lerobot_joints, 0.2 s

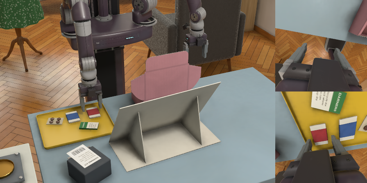R joints 4 37 32 97 0 14 -1, 415 -212 34, 0 0 -100, -4 -100 0, 68. L joints 35 10 41 108 0 21 -35, 309 364 129, 0 0 -100, 0 -100 0, 94. Torso joints 790. Base. Camera 1915 -528 1044, -80 29 -52, 35 94 -2
{"right_j1.pos": 3.8, "right_j2.pos": 37.0, "right_j3.pos": 32.4, "right_j4.pos": 97.0, "right_j5.pos": -0.5, "right_j6.pos": 13.5, "right_j7.pos": -1.0, "right_grip.pos": 73, "left_j1.pos": 35.3, "left_j2.pos": 9.9, "left_j3.pos": 41.2, "left_j4.pos": 107.5, "left_j5.pos": 0.1, "left_j6.pos": 21.4, "left_j7.pos": -35.4, "left_grip.pos": 100, "t1.pos": 790.1, "forward.pos": 0.0, "left.pos": 0.0, "turn_left.pos": 0.0}

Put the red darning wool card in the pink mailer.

{"right_j1.pos": 3.7, "right_j2.pos": 39.0, "right_j3.pos": 33.1, "right_j4.pos": 95.7, "right_j5.pos": -0.7, "right_j6.pos": 12.0, "right_j7.pos": -0.7, "right_grip.pos": 73, "left_j1.pos": 35.3, "left_j2.pos": 9.9, "left_j3.pos": 41.2, "left_j4.pos": 107.5, "left_j5.pos": 0.1, "left_j6.pos": 21.4, "left_j7.pos": -35.4, "left_grip.pos": 100, "t1.pos": 790.1, "forward.pos": 0.0, "left.pos": 0.0, "turn_left.pos": 0.0}
